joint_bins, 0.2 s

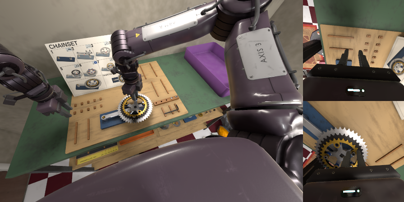R joints 117 18 -116 101 -69 22 121, 464 -48 948, 0 0 -100, 77 -63 0, 19. L joints 127 51 -125 108 -78 19 52, 464 269 970, 0 0 -100, 100 0 0, 30. Torso joints 689. Base. Camera 124 -22 1388, 53 -19 -83, -33 -94 0

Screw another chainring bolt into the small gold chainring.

135 125 119 129 138 133 43 43 128 128 128 128 128 128 128 70 128 128 128 128
